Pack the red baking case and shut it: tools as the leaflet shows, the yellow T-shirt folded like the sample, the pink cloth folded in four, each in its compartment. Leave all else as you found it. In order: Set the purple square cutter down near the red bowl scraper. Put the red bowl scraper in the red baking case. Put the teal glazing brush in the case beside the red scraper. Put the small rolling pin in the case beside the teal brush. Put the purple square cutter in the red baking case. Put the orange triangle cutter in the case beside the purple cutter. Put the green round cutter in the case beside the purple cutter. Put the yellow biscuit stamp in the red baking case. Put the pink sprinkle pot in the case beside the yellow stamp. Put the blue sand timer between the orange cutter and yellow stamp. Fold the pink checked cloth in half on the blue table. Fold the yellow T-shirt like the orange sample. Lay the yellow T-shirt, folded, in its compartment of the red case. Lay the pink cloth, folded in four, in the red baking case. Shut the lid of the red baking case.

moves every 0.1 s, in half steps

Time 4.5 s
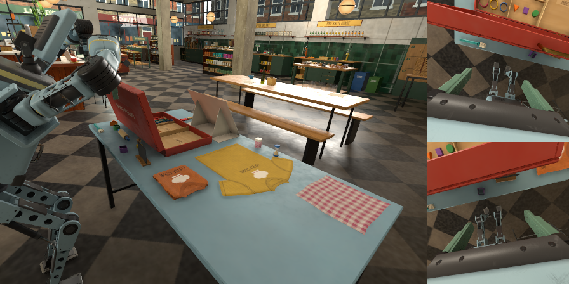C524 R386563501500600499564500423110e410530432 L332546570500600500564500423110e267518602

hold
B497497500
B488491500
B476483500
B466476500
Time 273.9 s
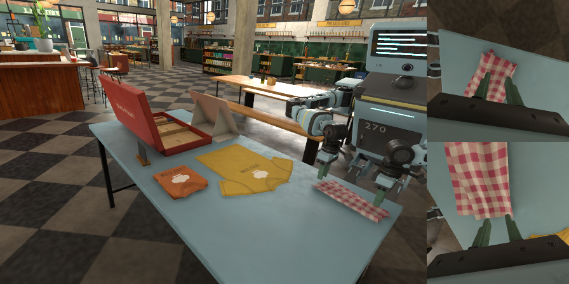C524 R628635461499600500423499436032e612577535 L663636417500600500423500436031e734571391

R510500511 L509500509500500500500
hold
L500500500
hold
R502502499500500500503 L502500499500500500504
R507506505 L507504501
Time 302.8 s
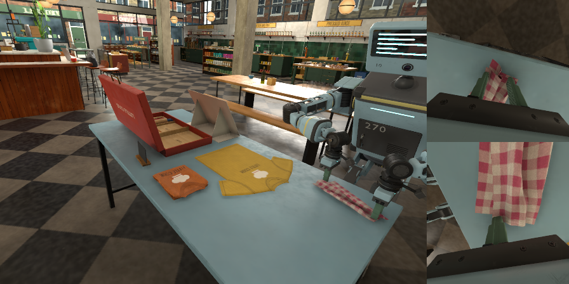C524 R640647471500600499423500436000e612587542 L663648413500600500423500436040e735578392

R502492504 L500486500
R502478504502502499510 L501472502
R504468498500508500508 L502466504500506500500
R505468497501514502516 L503468505499514498500
R507474496501520502500 L501472506500520500500
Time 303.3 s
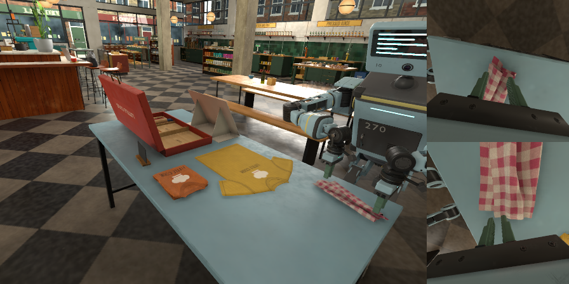C524 R641642471500600500420500440016e611584542 L663641414500600500420500440040e736575391

R508478494500526500510 L502478508500526500500
R512482492502528499500 L504484507500528500500
R513486491500528500510 L502486508500528500500
R515488490500528500500 L502488508500528500500
R515492490500526500504 L503490510500528500500
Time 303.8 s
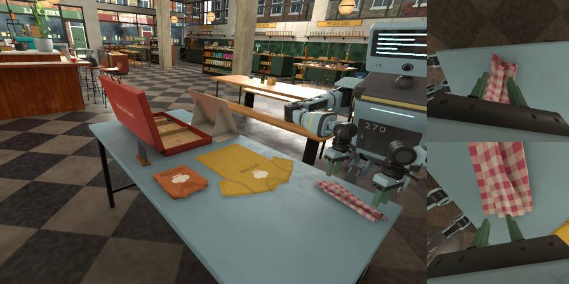C524 R644637469500600501406500465039e612584538 L664636417500600500406500465040e736572391

R513496491500522500500e503496487 L502496508500522500500
R510500493500516500500 L503500505499514498500
L502500504499508498500
R502500499
hold
hold
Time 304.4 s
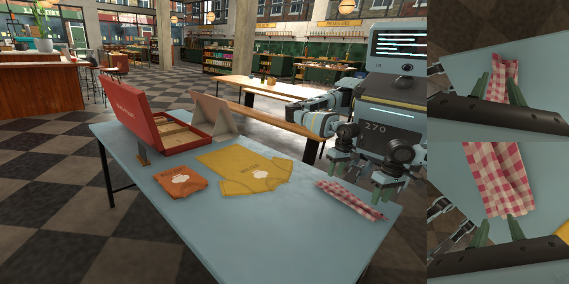C524 R646636468500600501403500474040e613583536 L664636418500600499403500474040e736572391

R500500500499508498500
R500500500499516498500
R498502501500522500500
R498504501500528500500
R500504500500530500500
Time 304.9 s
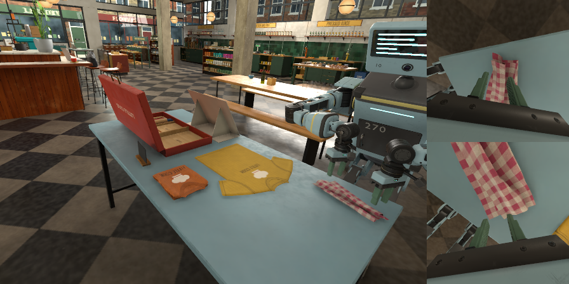C524 R646637468500600500400500490040e613585536 L664636418500600499403500474040e736572391

R500504500500530500500
R500504500500530500500
R500506500500532500500
R500510500500532500500
R500512500500530500500e501504502
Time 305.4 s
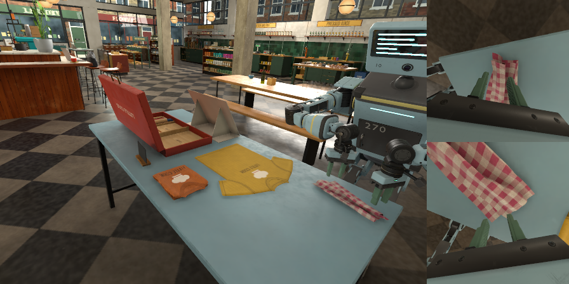C524 R646638468500600500402500520040e614587537 L664636418500600499403500474040e736572391

R500512500500530500500
R500512500500530500500
R500514500499528498500
R500516500499524498500
R500520500500514500500
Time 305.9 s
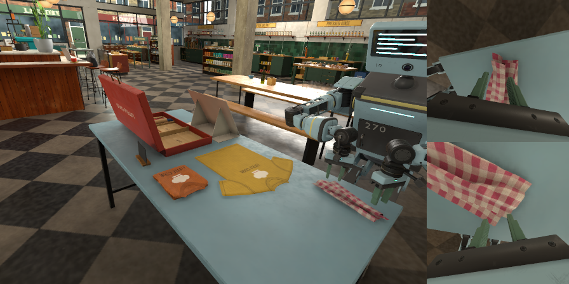C524 R646642468501600500411501546040e614590537 L664636418500600499403500474040e736572391

R500522500
R500514500
hold
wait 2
R500502500
R500506500
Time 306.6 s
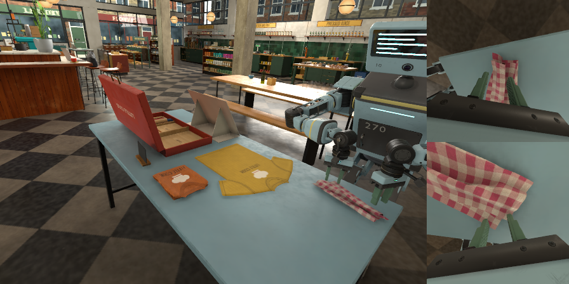C524 R646645468501600500412500547040e615591537 L664636418500600499403500474040e736572391

R501508502
R500506500
R500506500
R500506500
R500506500
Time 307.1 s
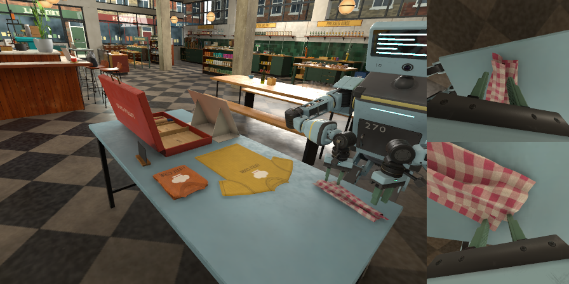C524 R646647468501600500412501547040e615592538 L664636418500600499403500474040e736572391

R500506500
R500506500
R500508500
hold
R500506500500500500510
R496506502
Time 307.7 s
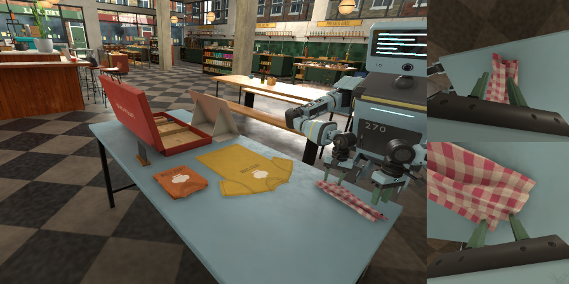C524 R646647468500600500412500547048e615592537 L664636418500600499403500474040e736572391

R494506505500500500510
R490506507
R490506507499500498509
R490506507
R490508507502500499509
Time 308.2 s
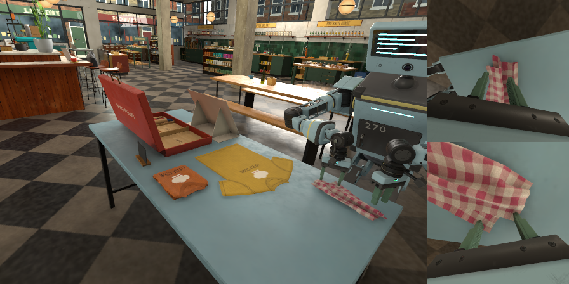C524 R644647469500600499412501547066e614592540 L664636418500600499403500474040e736572391

R489508505
R489506505500500500509
R489506505
R490506507499500498508
R490506507
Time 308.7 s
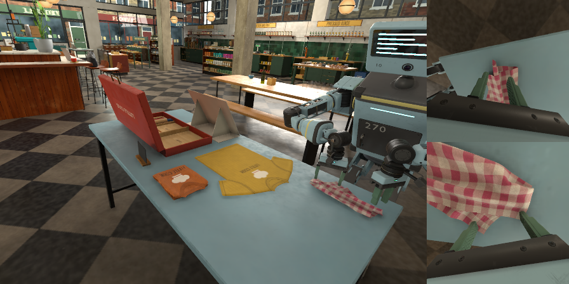C524 R641647470500600500412500547091e614592541 L664636418500600499403500474040e736572391

R490508507500500500509
R489506505
R489506505501500497509
R489506505
R492506506500500500500
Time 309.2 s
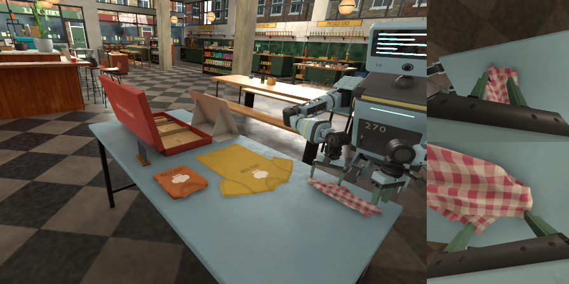C524 R639647471500600500412500547109e613592543 L664636418500600499403500474040e736572391

R494506505
hold
hold
hold
R498488501500498500497 L500500504502496499497
R496470502502496499490 L500500513502494499492
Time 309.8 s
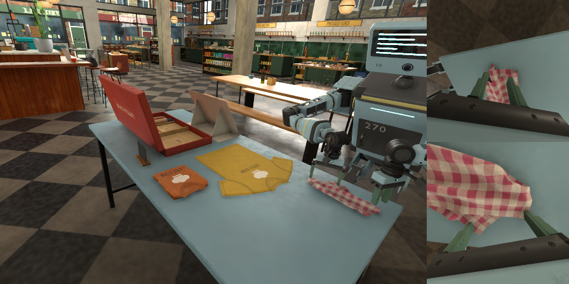C524 R638647472500600500411500546106e613591544 L664636418501600500404501473038e736572391

R494466501499488498500 L503500519501492502500
R494476501499480498497 L504502521501490502495
R491486500500476500500 L504502521500488500500
R489490501500472500492 L502502521500488500495
R487494502500470500500 L501504520500488500500
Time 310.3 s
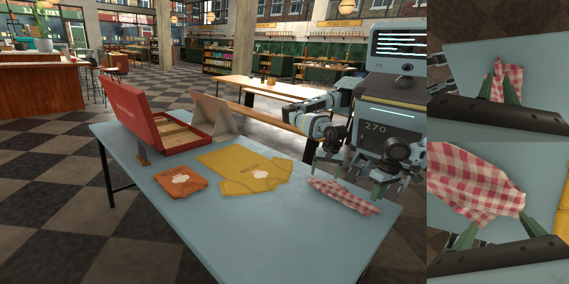C524 R636641472501600500404501529088e612588544 L665636424500600500407500464022e735573391

R485496501500470500493 L503504519500490500495
R483496502500472500500 L503504519500490500500
R484496504500472500492 L502504517500488500494
R484498504501470502500 L503504514500488500500
R481498503501470502493 L503504514500488500497
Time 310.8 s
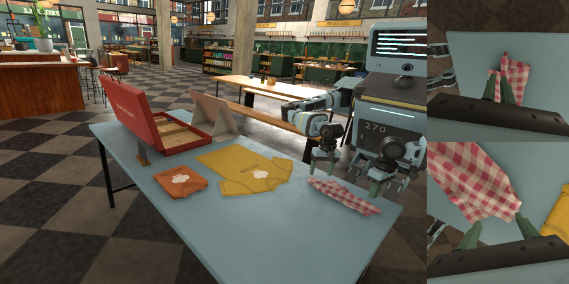C524 R632640473501600500400501504073e611586546 L666637428500600500411500455011e733574392

R483498502500470500500 L502506513501488502500
R483500502500470500492e496488506 L503506510501490502500
R484500504500470500500 L503506510502490499500
R486498503500472500493 L503508510502488499500
R487500502500472500500 L503508510500488500500
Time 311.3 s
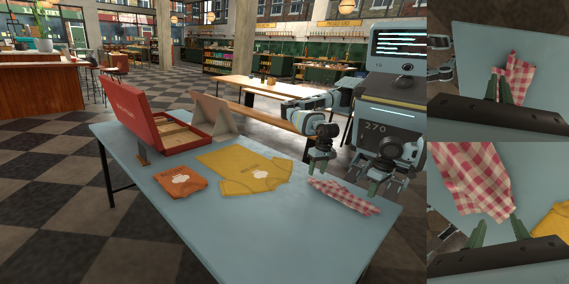C524 R627639473501600500404501472051e610584548 L667639431500600501417501445006e733575392

R489500501500470500494 L504508507500488500494
R491502500500470500500 L503512505500488500500
R492504502500470500494 L500514504500490500500
R494508501500470500500 L500516504500492500500e496502502
R494510501498472501497 L501518502
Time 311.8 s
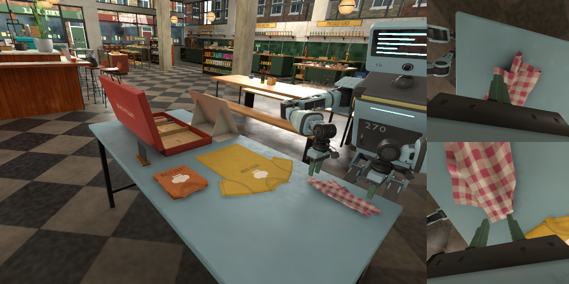C524 R625640474501600500416501446039e610583548 L667642433500600501423500436000e732577393

R496510500498478501500 L500516500500498500500
R498508501500486500500 L500514500
R500504500500492500500
L500502500
hold
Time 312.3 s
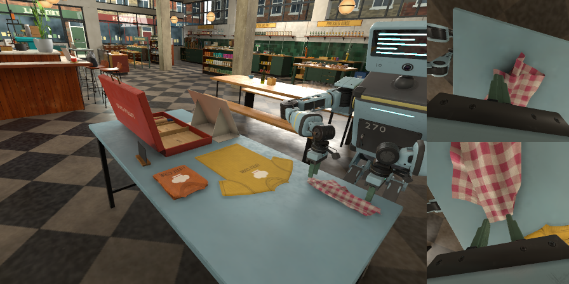C524 R624642474501600500423500436036e610584549 L667645433500600501423501436000e732578393

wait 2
L500502500
L500504500
L500506500
L500506500
L500504500
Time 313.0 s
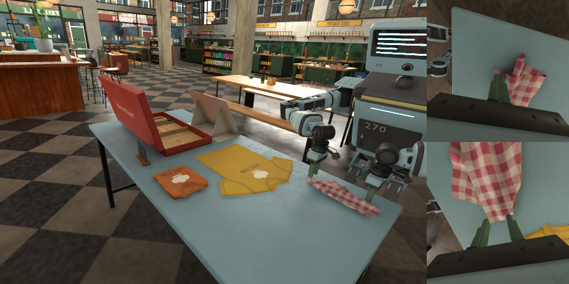C524 R624642474501600500423500436036e610584549 L667646433500600501423500436000e732578393

L500504500
L500504500
L500506500
L500506500
L501504502
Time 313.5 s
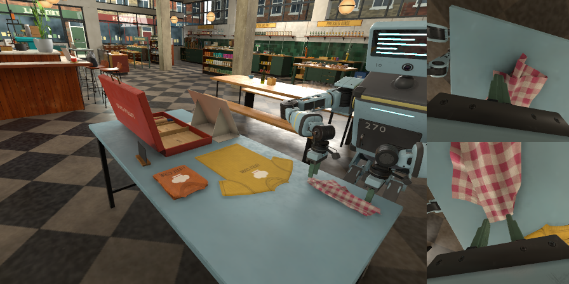C524 R624642474501600500423500436036e610584549 L667647433500600501423500436000e732579393

L505504506
L509504509
L511504508
L510506506
L508506507
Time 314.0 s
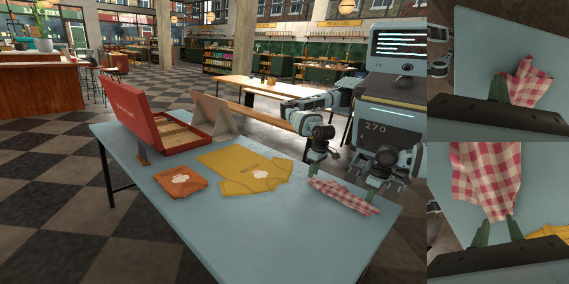C524 R624642474501600500423500436036e610584549 L669648435500600501423500436000e733580393

L511506508
L512506510
L512506510
L511506508
L510506506
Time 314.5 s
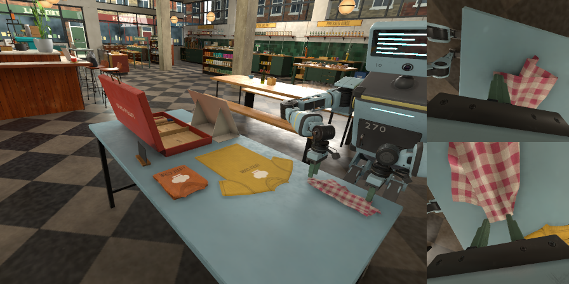C524 R624642474501600500423500436036e610584549 L671648437499600501423500436000e734580393

hold
hold
hold
L502496499
L502490499499500498510
L499482498499500498506
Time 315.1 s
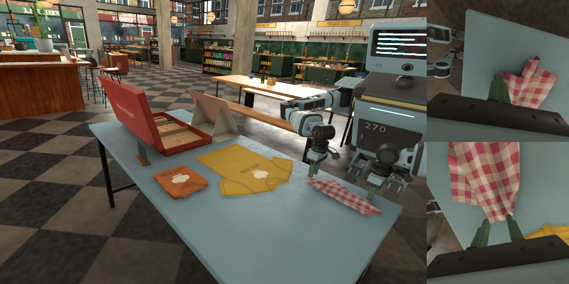C524 R624642474501600500423500436036e610584549 L672647437500600500423500436002e734580393

L497476499500500500524
L493476495
L488480490500500500532
L486488489
L487494491
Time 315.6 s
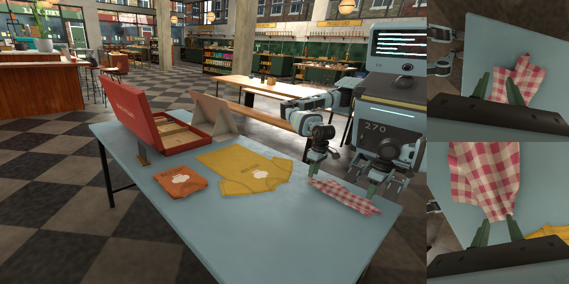C524 R624642474501600500423500436036e610584549 L670642436500600500423500436036e733577393

L493496495
hold
hold
hold
R500504500 L500504500
R502506499501500502497 L499510498500500500497
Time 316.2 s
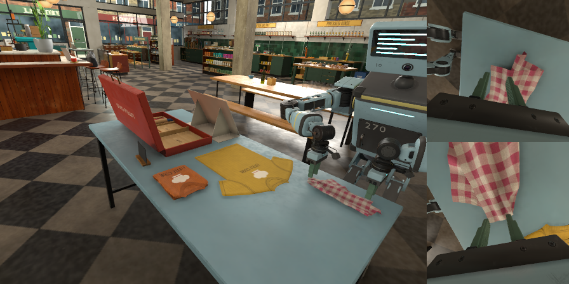C524 R624642474501600500423500436036e610584549 L669642435500600500423500436036e733577393

R503510501 L498514496
R503512501 L497514495
R501512502 L496512497498500501500
R501508502 L497510499
hold
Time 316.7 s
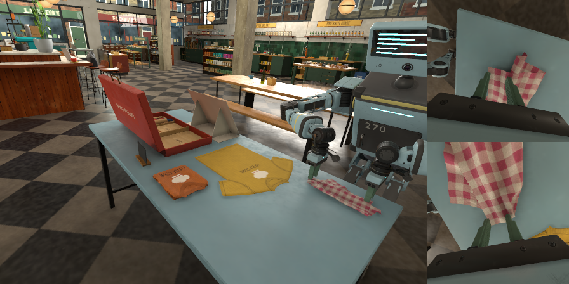C524 R625645474500600500423500436033e610585549 L668645434500600500423500436033e732578393

hold
hold
R500502500 L499502498
R500504500 L499504498
R500506500 L502506499
R500506500 L500506500
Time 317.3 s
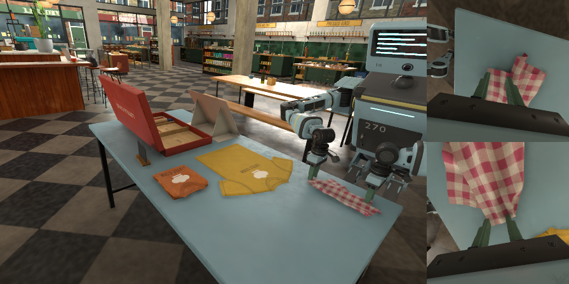C524 R625646474500600500423500436033e610586549 L668646434500600500423500436033e732579393

R500508500 L500506500
R499508498 L500506500
R499506498 L500508500
R500506500 L500508500
R500506500 L501506502
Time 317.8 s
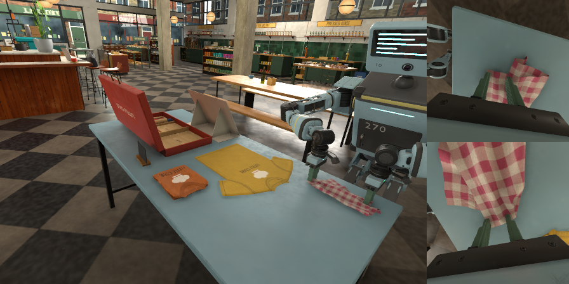C524 R625647474500600500423500436033e610586548 L668648434500600500423500436033e732580393

R500508500500500500497 L500506500
R501508502502500499496 L500508500
hold
R501508502502500499497 L500506500501500497490
R499508498 L499506498501500497490
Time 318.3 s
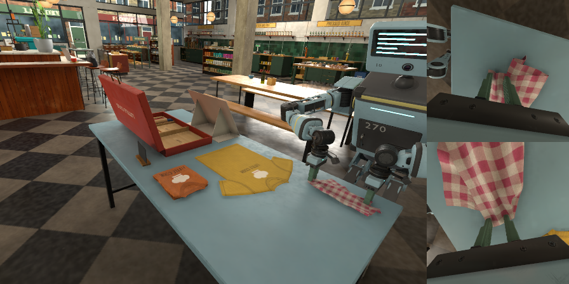C524 R625647474499600500423499436026e610587548 L668648434500600499423499436024e732580394

R497506499502500499495 L499506498501500497497
R497508499 L497506499
R497508499502500499495 L497506499502500499495
R496506497 L496506497
R497506499502500499496 L498506496502500499496
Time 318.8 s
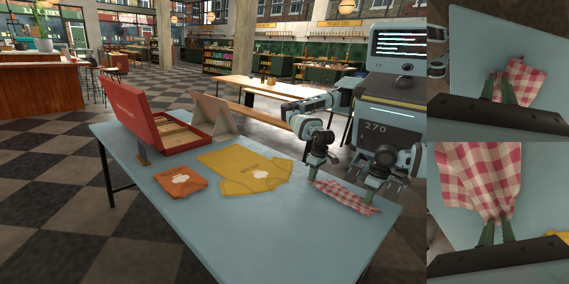C524 R624647473499600500423499436013e611587548 L667648433500600500423499436013e732580394

R495508498 L496506496
R497508499502500499496 L496506497499500498496
R496506497 L496508496
R497506499502500499497 L498506496502500499497
R495508498 L498506496502500499500
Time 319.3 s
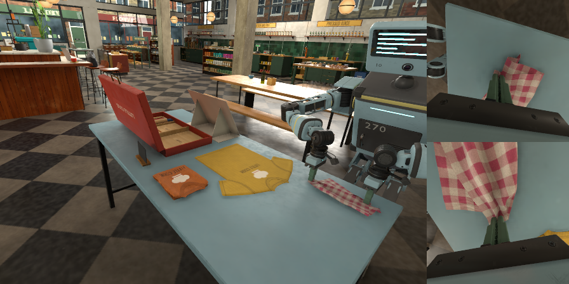C524 R623647472499600500423499436002e611586547 L666648432500600500423500436002e731580394

R495508498 L498506496
R495506498 L497506495
R496506497 L496508496
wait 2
L501506497
R497508499
hold
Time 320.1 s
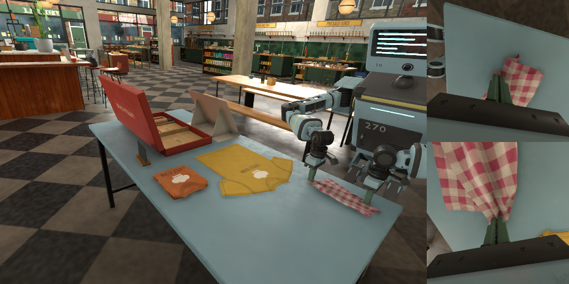C524 R622647472500600500423500436002e611586547 L666648432500600500423500436002e731580394

hold
hold
R500498500 L497496495
R500486500 L496486493
R499472498 L494472492
R502462499 L492460493
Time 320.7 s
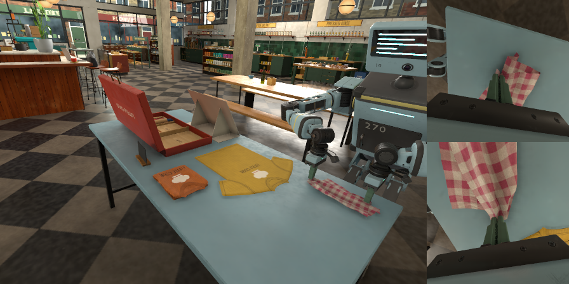C524 R622643471499600500423500436002e610585546 L665644431500600500423500436002e731578394

R504460500499498498500 L492456493
R504460500 L492458493
R504460500 L493460490
R506462499 L491460491
R506470499 L495470494
